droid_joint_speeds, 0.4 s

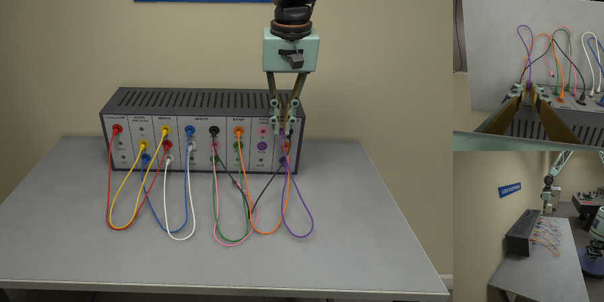R joints -11 36 110 -4 31 16, 752 130 204, 5 -2 -100, 4 100 -2, 12. Torso joints 236. Base. Camera -8 254 619, 84 2 -55, 3 -100 0

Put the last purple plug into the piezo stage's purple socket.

[-0.10, 0.21, -0.05, 0.01, -0.17, 0.03, 1.00, 0.000, 0.000, 0.000, 0.000]
